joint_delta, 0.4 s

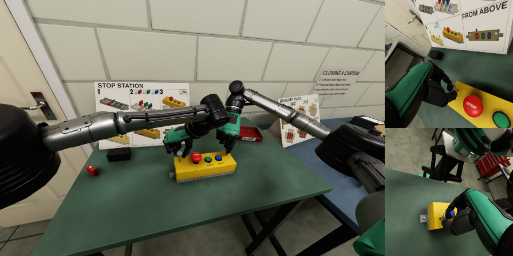R joints 88 59 -71 81 119 -115 -109, 450 -314 974, 0 1 -100, -77 64 0, 7, tips 15 32 124, 16 62 125, 6 45 63, -10 43 55, -22 42 50. L joints 107 -11 -93 75 69 -110 123, 476 -127 977, -1 0 -100, -74 -67 0, 7, tips 18 -31 124, 15 -62 125, 6 -45 63, -10 -43 56, -22 -41 51. Torso joints 224. Base. Camera 153 -34 1296, 78 -33 -53, -36 -93 5

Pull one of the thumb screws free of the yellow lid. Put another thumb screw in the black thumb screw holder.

R484620506597545709779493t502522492i504477491m500500500r500500500l501500500 L539552517526513507439493t500484495i503516495m500500500r500500500l500500500 B500500500
